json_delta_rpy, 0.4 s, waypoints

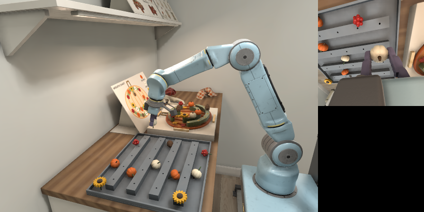R 587 44 993, 21 0 -98, 3 -100 0, 34. Base. Camera 291 802 1363, 30 -89 -34, -95 -31 -4

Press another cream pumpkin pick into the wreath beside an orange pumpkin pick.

{"arm": {"position": {"x": -51.4, "y": -139.5, "z": 11.1}, "rotation": {"roll": 0.0, "pitch": 0.2, "yaw": -7.7}, "grip": 0.01}, "base": {"forward": 0.0, "left": -0.2, "turn_left": 0.0}}
